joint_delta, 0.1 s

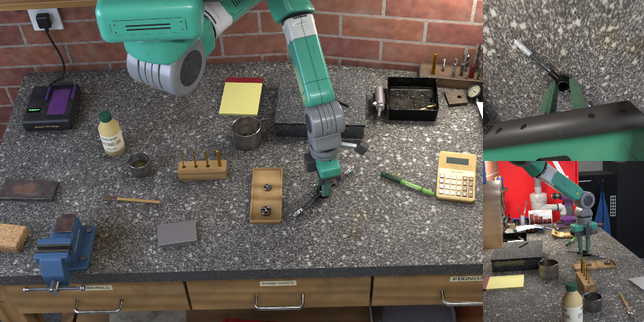R joints -60 93 133 127 -63 -55 -87, 307 44 25, 0 0 -100, 22 -97 0, 24. Torso joints 458. Base. Camera 248 -1108 1372, -8 68 -73, 100 3 -8

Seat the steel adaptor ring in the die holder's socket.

R500504497504498496498483 B500500500
